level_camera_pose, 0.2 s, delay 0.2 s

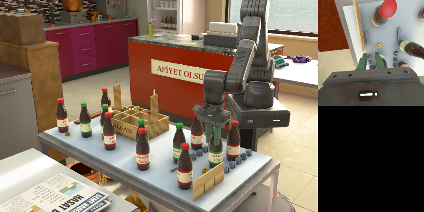R 185 552 1142, 0 100 1, -73 -1 68, 24. Base. Camera 724, -1 34 94, 100 2 0
R546638536500600501427499568024 B500500500

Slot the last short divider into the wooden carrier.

R551650526500600500428500569024
